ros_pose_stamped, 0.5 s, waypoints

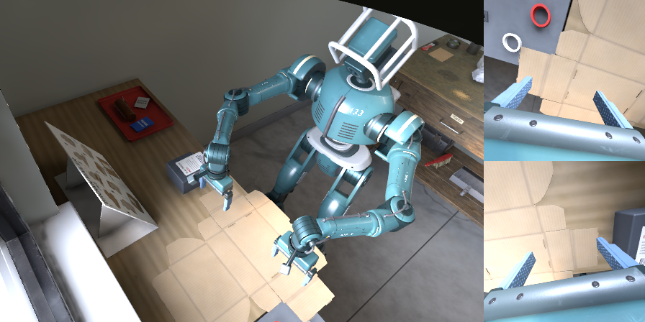R 599 -103 984, 0 0 -100, 0 -100 0, 110. L 600 237 985, 0 0 -100, 0 -100 0, 110. Base. Camera 1107 407 1957, -52 -43 -74, -72 69 11
right_pose: {position: {x: 0.5993, y: -0.1030, z: 0.9836}, orientation: {x: 1.000, y: -0.001, z: 0.001, w: 0.001}}
right_gripper: {position: 0.1100}
left_pose: {position: {x: 0.5997, y: 0.2373, z: 0.9853}, orientation: {x: 1.000, y: -0.001, z: -0.002, w: 0.002}}
left_gripper: {position: 0.1100}
base: {forward: 0.0000, left: 0.0000, turn_left: 0.000}

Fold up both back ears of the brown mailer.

right_pose: {position: {x: 0.5992, y: -0.1032, z: 0.9837}, orientation: {x: 1.000, y: -0.001, z: 0.001, w: 0.002}}
left_pose: {position: {x: 0.5997, y: 0.2370, z: 0.9854}, orientation: {x: 1.000, y: -0.001, z: -0.002, w: 0.002}}
base: {forward: 0.0168, left: 0.0561, turn_left: -0.077}
